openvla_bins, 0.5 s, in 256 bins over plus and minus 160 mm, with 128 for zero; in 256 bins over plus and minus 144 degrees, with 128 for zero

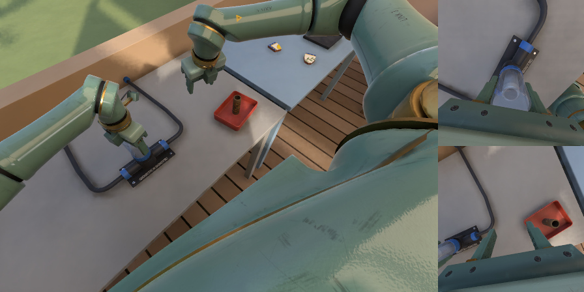R -57 -192 588, -18 24 96, 83 -48 27, 64. L -254 2 577, -2 50 86, 88 41 -23, 54. Base. Camera 1373, 0 -50 -87

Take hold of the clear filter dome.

128 128 128 128 128 128 148 128 130 132 128 131 132 104 128 128 128
